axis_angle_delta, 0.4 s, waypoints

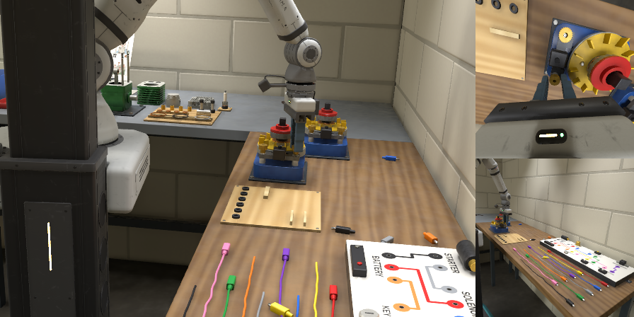R 251 -468 85, 0 0 -100, 99 16 0, 25. Base. Camera -1195 -299 473, 96 -2 -28, -1 -100 4

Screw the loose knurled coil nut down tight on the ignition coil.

position: 0.0 0.0 0.0; rotation: 0.00 0.00 -1.00 1.9; gripper: 0.0
base: 0.0 0.0 0.0
